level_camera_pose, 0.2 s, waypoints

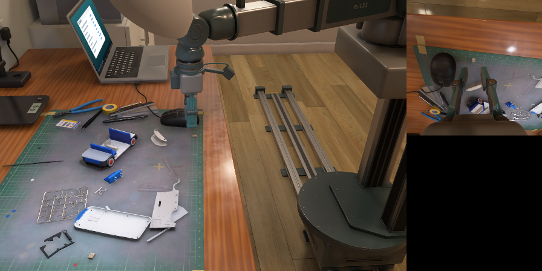R -33 493 846, 0 100 0, 15 0 -99, 27. Camera 552, 0 54 84, 100 0 0
R492623461500600500515500401027

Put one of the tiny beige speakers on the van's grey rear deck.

R494625462500600500514500401027
